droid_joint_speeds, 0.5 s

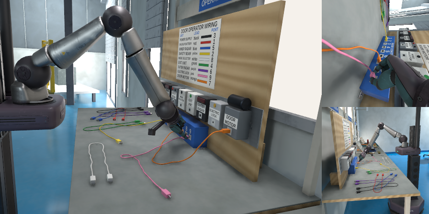R joints 22 58 11 91 -91 -41 -23, 662 -7 48, 72 0 -69, 0 100 0, 3, tips 16 34 124, 16 59 125, 7 45 63, -10 43 56, -22 41 51. Torso joints 720. Base. Camera 227 -926 392, 32 92 -21, 95 -31 6

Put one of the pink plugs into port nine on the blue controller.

[-0.01, 0.01, -0.01, -0.04, -0.02, 0.00, 0.04, 1.00, 0.000, 0.000, 0.000, 0.000, 0.000, 0.000, 0.000, 0.000, 0.000, 0.000, 0.000, 0.000, 0.000, 0.000, 0.000, 0.000, 0.000, 0.000, 0.000]
